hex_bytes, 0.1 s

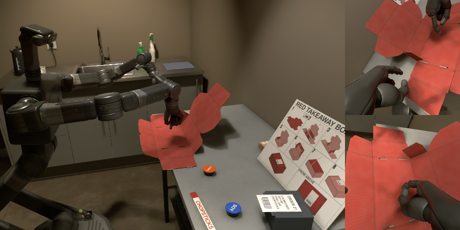R -44 601 1206, -29 92 -26, 44 37 82, 0, tips 33 78 94, 29 110 121, 5 40 64, -10 38 59, -22 37 54. L -96 538 1532, -7 100 3, -91 -7 41, 0, tips 32 -66 108, 27 -110 122, 6 -37 75, -10 -35 64, -21 -36 57. Base. Camera 1530, -1 40 92, 100 3 0

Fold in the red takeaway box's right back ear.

800800800800800800FFF8008008008008008008008008008008008008008008008008008008008008002E97D38D87F78008008007FF7008587F968E8A57CF6B08E6800800800
